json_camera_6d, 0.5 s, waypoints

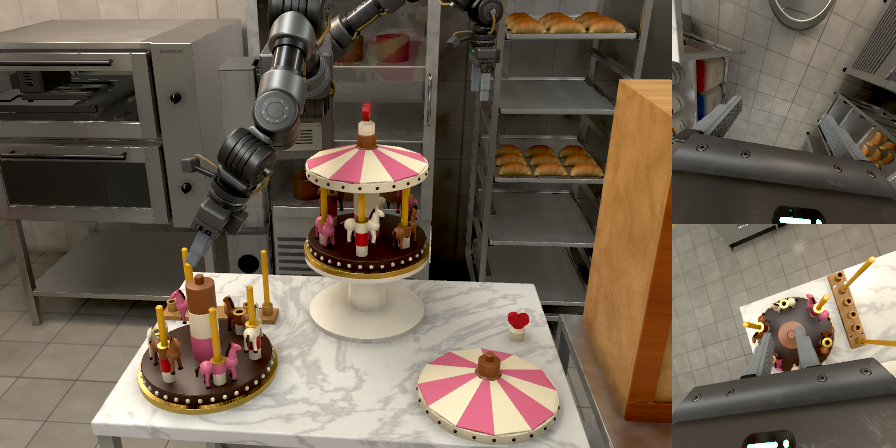R -241 51 1150, -48 76 44, 21 -39 90, 30. L 386 -356 1770, 2 92 40, -1 -40 92, 110. Base. Camera 755, -2 -92 -40
{"right": {"position": [-0.241, 0.051, 1.150], "rotation": [-0.855, -0.517, -0.027, 0.206, -0.388, 0.898], "gripper": 0.030}, "left": {"position": [0.386, -0.356, 1.770], "rotation": [-1.000, 0.019, 0.001, -0.006, -0.402, 0.916], "gripper": 0.110}, "base": [0.000, 0.000, 0.000]}

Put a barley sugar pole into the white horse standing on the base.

{"right": {"position": [-0.308, 0.020, 1.334], "rotation": [-0.662, -0.676, 0.324, 0.655, -0.313, 0.687], "gripper": 0.030}, "left": {"position": [0.386, -0.356, 1.769], "rotation": [-1.000, 0.020, 0.002, -0.006, -0.403, 0.915], "gripper": 0.110}, "base": [0.000, 0.000, 0.000]}
